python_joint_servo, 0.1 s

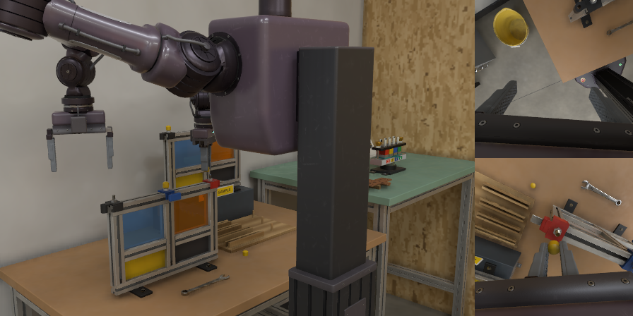R joints 105 37 -115 102 -72 8 124, 477 -167 1025, 0 0 -100, -50 87 1, 16. L joints 147 68 -141 130 -82 16 -67, 363 305 1115, 0 0 -100, -50 -87 0, 110. Torso joints 838. Base. Camera -686 857 1344, 70 -69 -19, -71 -71 -1
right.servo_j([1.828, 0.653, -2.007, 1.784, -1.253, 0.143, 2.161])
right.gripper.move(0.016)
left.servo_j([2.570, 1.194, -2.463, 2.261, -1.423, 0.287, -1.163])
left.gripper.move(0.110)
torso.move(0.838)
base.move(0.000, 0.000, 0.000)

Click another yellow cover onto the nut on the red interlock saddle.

right.servo_j([1.828, 0.662, -2.006, 1.805, -1.254, 0.137, 2.163])
right.gripper.move(0.000)
